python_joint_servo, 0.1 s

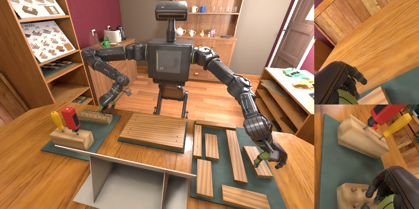R joints 92 62 -115 132 36 -95 108, 405 -314 841, 0 -19 -98, 83 -55 11, 5, tips 17 32 107, 18 61 108, 6 44 74, -10 40 66, -22 39 60. L joints 71 38 -62 45 32 -98 100, 581 509 841, -1 0 -100, 16 -99 0, 45, tips 15 -5 124, 15 -88 126, 6 -43 75, -9 -40 66, -22 -39 60. Torso joints 358. Base. Camera 1055 164 1397, -81 -20 -56, -24 97 0
right.servo_j([1.614, 1.078, -2.002, 2.310, 0.636, -1.659, 1.887])
right.gripper.move(0.005)
right.move_thumb(0.017, 0.032, 0.107)
right.move_index(0.018, 0.061, 0.108)
right.move_middle(0.006, 0.044, 0.074)
right.move_ring(-0.010, 0.040, 0.066)
right.move_little(-0.022, 0.039, 0.060)
left.servo_j([1.241, 0.666, -1.077, 0.790, 0.551, -1.719, 1.738])
left.gripper.move(0.045)
left.move_thumb(0.015, -0.005, 0.124)
left.move_index(0.015, -0.088, 0.126)
left.move_middle(0.006, -0.043, 0.075)
left.move_ring(-0.009, -0.040, 0.066)
left.move_little(-0.022, -0.039, 0.060)
torso.move(0.358)
base.move(0.000, 0.000, 0.000)

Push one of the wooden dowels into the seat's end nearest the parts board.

right.servo_j([1.578, 1.064, -2.015, 2.292, 0.602, -1.646, 1.903])
right.gripper.move(0.006)
right.move_middle(0.006, 0.044, 0.075)
right.move_little(-0.021, 0.038, 0.060)
left.servo_j([1.241, 0.665, -1.077, 0.789, 0.551, -1.718, 1.737])
left.move_index(0.015, -0.089, 0.126)
left.move_middle(0.006, -0.043, 0.074)
left.move_little(-0.021, -0.039, 0.060)
